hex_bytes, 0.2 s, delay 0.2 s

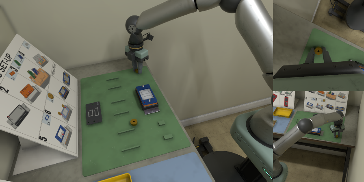R -23 483 697, 0 100 0, 70 0 -71, 25. Camera 498, -4 67 74, 100 6 0

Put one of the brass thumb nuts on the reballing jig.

7FF8097747FF7FF7C8D91
